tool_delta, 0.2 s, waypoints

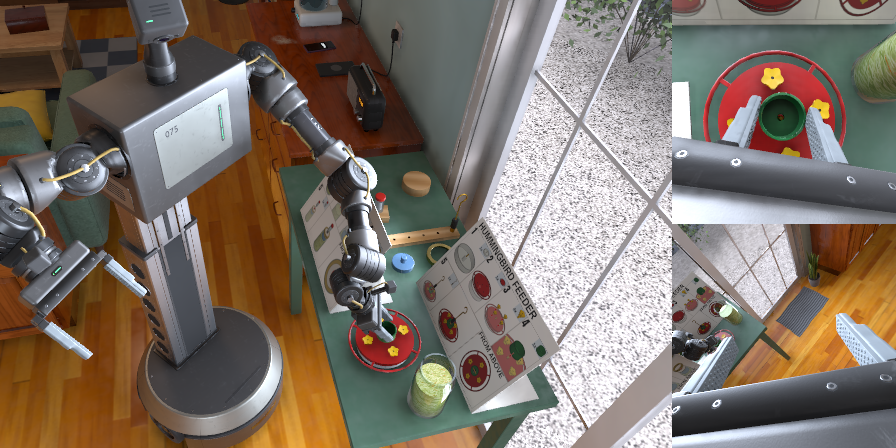R -301 733 468, 73 60 -33, -47 9 -88, 110. L 210 1239 794, 59 81 -2, -5 0 -100, 51. Camera 1324, 4 73 68, 100 -6 0

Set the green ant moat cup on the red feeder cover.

R500500500 L495500507500500500489
